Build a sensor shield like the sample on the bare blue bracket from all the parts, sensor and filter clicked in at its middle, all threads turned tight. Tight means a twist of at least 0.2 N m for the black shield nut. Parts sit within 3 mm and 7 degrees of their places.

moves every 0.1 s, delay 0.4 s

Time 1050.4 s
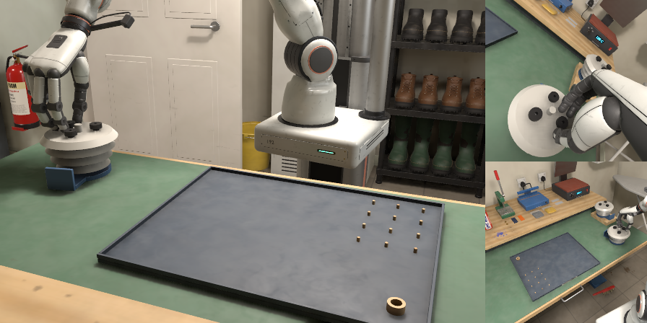C521 R402584520500600501466501406033t522539677i533593678m509594678r486557594l469556585e501486584

hold
Rt500505500i500495500m500495500
hold
Rt500505500i500495500m500495500
Rt500505500i500495500m500494500
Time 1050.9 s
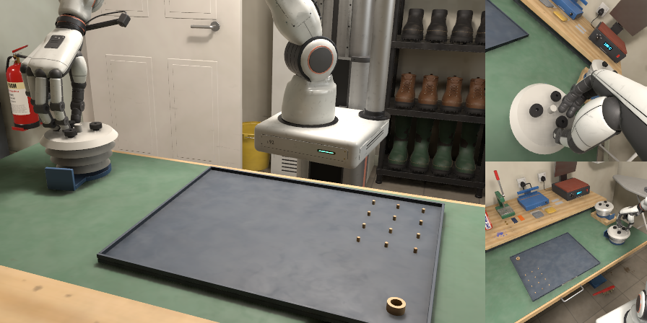C521 R402584520500600501470501405032t522540677i533593678m509594678r486557594l469556585e500487584

Rt500505500i500495500
Rt500501500i500495500m500494500
Ri500499500m500494500
Rm500494500
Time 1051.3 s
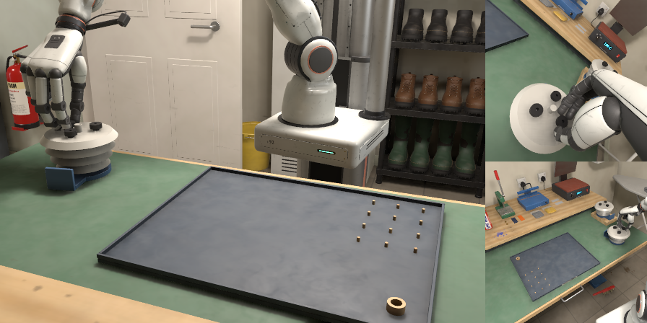C521 R402584521500600501470501405022t522544677i533587678m509588678r486557594l469556585e500487584

Rt500509498i500496499m500498499
Rt501520494i499491497m499494496r500501497l501500497
Rt503531489i498486495m499489493r500500496l501501496
Rt503533488i497486495m499487493r500500496
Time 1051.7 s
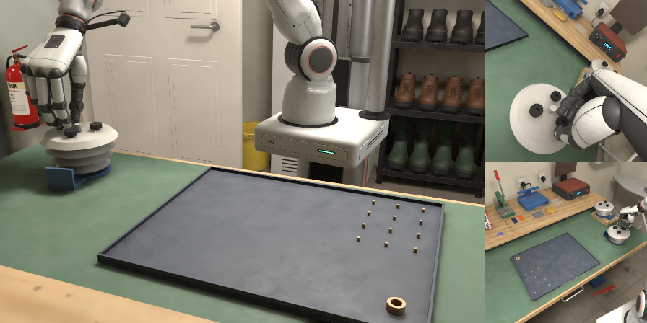C521 R402584520500600501470501405018t522543677i533585678m509582679r486557594l469556585e500487584

Rt503531489r500500496l501501496
Ri497486495r500500496
Rr500501496l501501497
Rr500501496l500501497
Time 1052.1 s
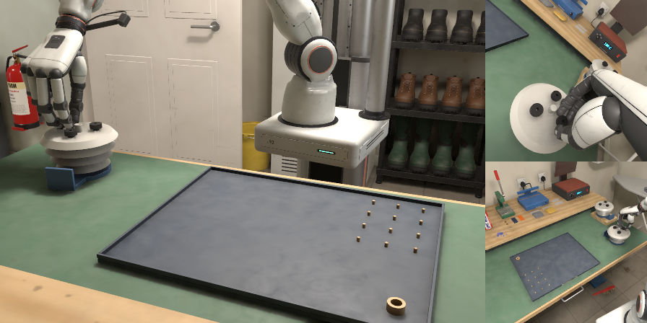C521 R402584521500600501470501405014t521547676i534583678m509581677r486557590l470556581e500487584

hold
R501499499500503500500t504530489r499501496l500501497
R501499500500509500500
R501499500500514501500r499501497l500501497
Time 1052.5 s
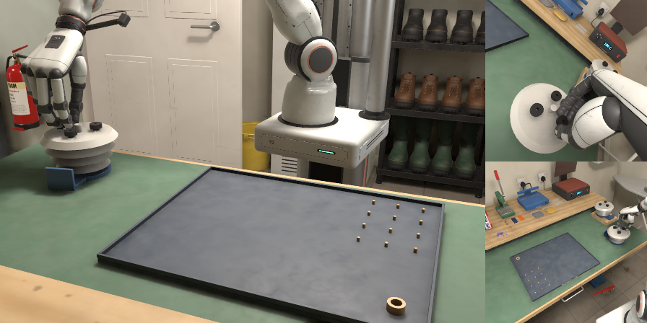C521 R402584521500600501470501405014t521547676i534583678m509581677r486558585l470558577e500487584

R500499500500516501500
R500499500500516500500r500502498
R500499501500516500500
R501499501500516501500t510530489m499485493r500502499
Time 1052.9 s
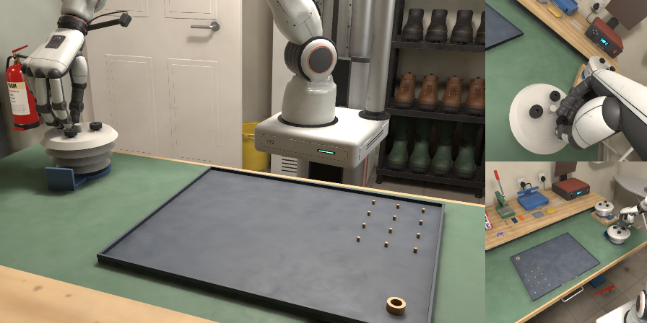C521 R402584521501600501459501409014t519547676i534582678m509582678r486559582l469559574e502485584

R500499501500516501500
R500499501499516500500
R501499501499516500500t514530490
R502498500500516500500
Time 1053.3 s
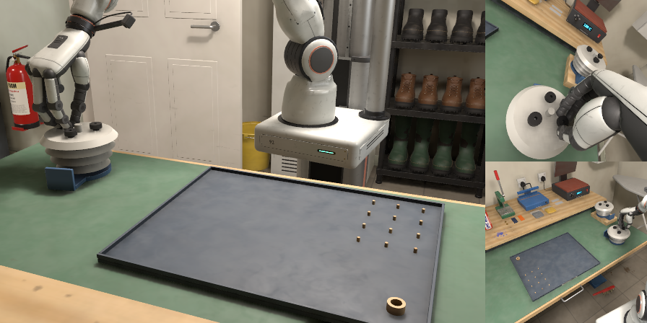C521 R402584521501600500439501421014t515547676i534581677m509583678r486560580l469559573e508482584

R502498500501516501500
R501499500500516501500t515529490i496485494m500487494
R501499500500516500500
R501499500500516500500t517529490
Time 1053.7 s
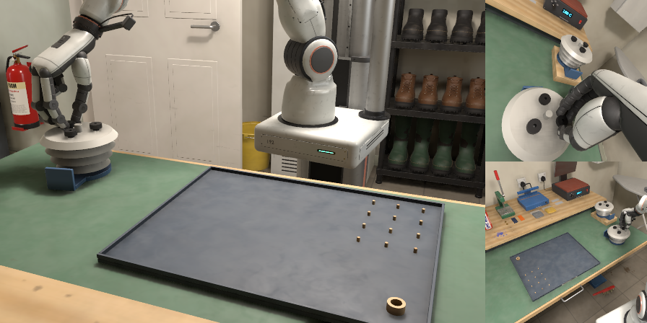C521 R402584521502600499422501437012t515548676i534582678m508581677r486561580l469559573e511481585

R501499500500516500500
R501499501500514500500t518530489
R501499501501510500500
R500499501501508500500
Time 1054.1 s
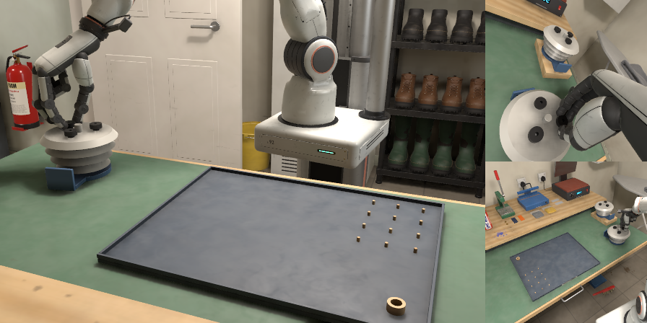C521 R402584521501600498410500456012t515548676i534582678m509582677r486561580l469559573e514480584

R500499501499498500500t515530489m498484492
hold
R500499501500499500500
hold
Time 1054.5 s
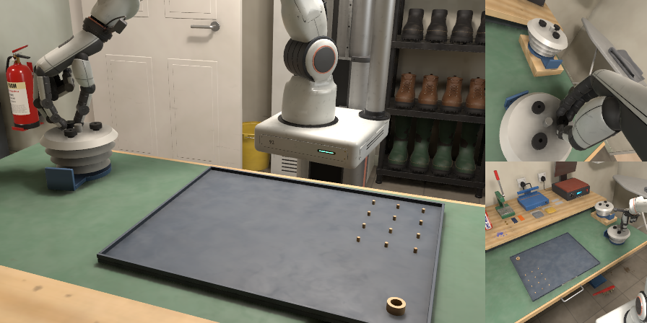C521 R402584521501600497404500471013t518548676i534582677m509583678r486561580l469559573e515480583

hold
Rt510519495i498491497m500491496
Rt502503499i500499499m500498499
Rt500499500i500501500m500501500
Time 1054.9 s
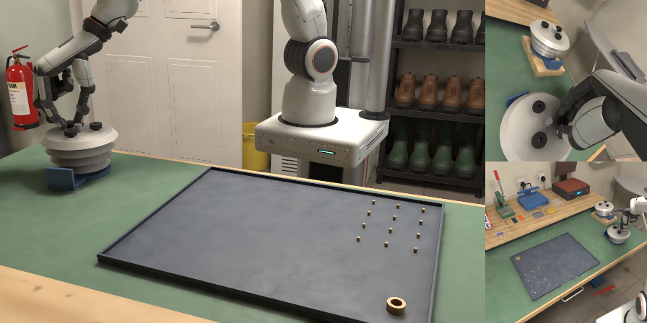C521 R402584521501600497406500466014t519547676i534581677m508583678r486561580l469559573e515480583

Rt500499500i500502500m500501500
Rt501499500i499502500m500502500
R501499501t501498500i500502500m500502500
Rt502494500i500508500m500508500r500499502l501498503
Rt503488500i500514500m500513500r500495505l501496504
Rt502490500i499514500m501512500r500497508l501497508
Rt501494500i499508500r500499505l500500505
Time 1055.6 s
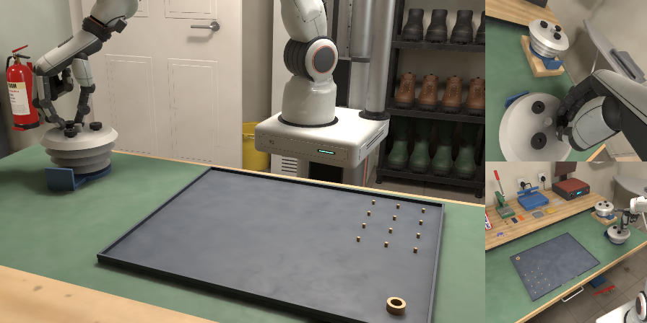C521 R402584521501600497406500467019t518545676i534585678m508585678r486561580l469559573e515480583

Rr500500504l501500504
Rm500501500r500500503l501500502
Rl501499504
Rr500500503l500500503
